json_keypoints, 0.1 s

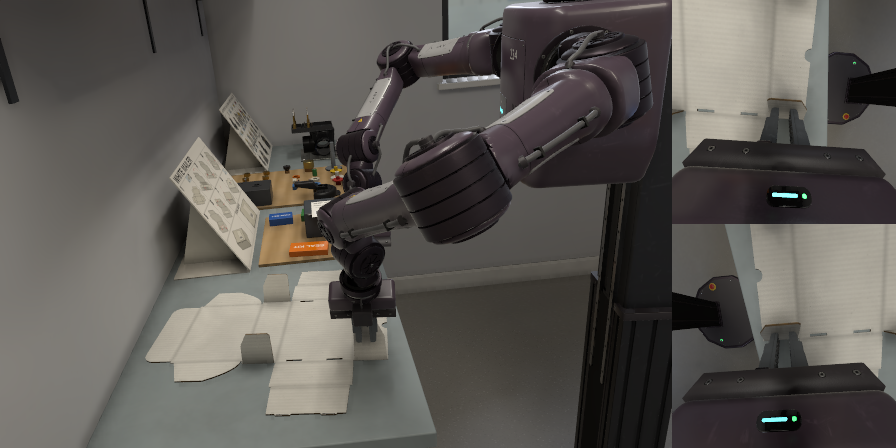R 402 -104 910, 1 32 -95, 100 0 1, 14. L 402 102 910, 0 -32 -95, -100 0 -1, 14. Base. Camera 357 945 1476, 9 -92 -38, -99 -6 -8
{"right": {"points": [400.6, -142.3, 1023.6, 384.6, -104.3, 909.6, 418.6, -104.4, 909.9]}, "left": {"points": [401.1, 139.8, 1024.1, 384.4, 101.6, 910.3, 418.8, 101.5, 910.5]}, "base": [0.0, 0.0, 0.000]}

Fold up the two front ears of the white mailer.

{"right": {"points": [404.1, -160.6, 1031.3, 387.6, -129.1, 915.5, 421.6, -129.2, 915.6]}, "left": {"points": [406.0, 156.9, 1033.1, 389.0, 125.8, 917.2, 423.4, 125.7, 917.2]}, "base": [-0.1, 0.0, 0.000]}
